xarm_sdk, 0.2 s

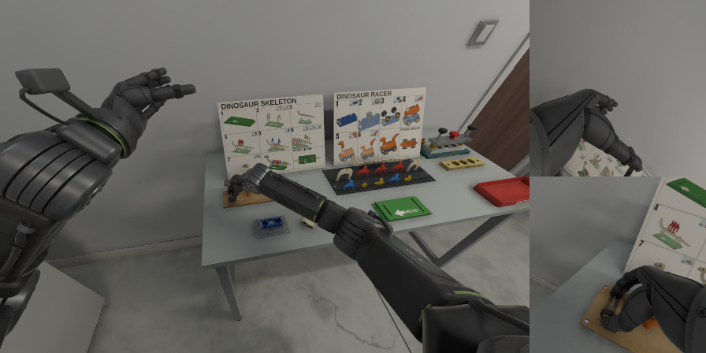R 651 10 24, 0 42 -91, 100 0 0, 43, tips 13 10 105, 20 65 106, 5 67 105, -8 34 56, -18 33 50. L 493 64 468, 52 -85 11, -85 -52 2, 81, tips 13 10 103, 18 -89 104, 3 -89 105, -11 -90 102, -24 -88 86. Base. Camera 136 -15 576, 72 -14 -68, -18 -98 0
right.set_servo_cartesian([651.2, 10.2, 23.9, 179.9, -25.1, 90.0])
right.set_gripper_position(456)
right.move_thumb(12.7, 10.3, 104.6)
right.move_index(20.0, 65.5, 105.6)
right.move_middle(5.1, 66.7, 105.2)
right.move_ring(-8.4, 33.6, 55.6)
right.move_little(-18.3, 33.0, 50.2)
left.set_servo_cartesian([492.8, 63.6, 468.3, 9.5, -83.7, 111.8])
left.set_gripper_position(850)
left.move_thumb(12.6, 10.3, 103.3)
left.move_index(17.8, -89.0, 104.3)
left.move_middle(3.3, -89.5, 105.3)
left.move_ring(-10.6, -90.1, 102.1)
left.move_little(-23.6, -87.9, 85.7)
base.move(0.0, 0.0, 0.0)

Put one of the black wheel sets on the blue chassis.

right.set_servo_cartesian([651.0, 10.2, 23.7, 180.0, -25.1, 90.0])
right.set_gripper_position(274)
right.move_thumb(13.7, 26.3, 102.6)
right.move_index(19.0, 60.5, 104.6)
right.move_middle(5.1, 61.7, 104.2)
right.move_ring(-8.4, 33.6, 53.6)
right.move_little(-17.3, 33.1, 48.2)
base.move(0.1, -0.1, 0.0)
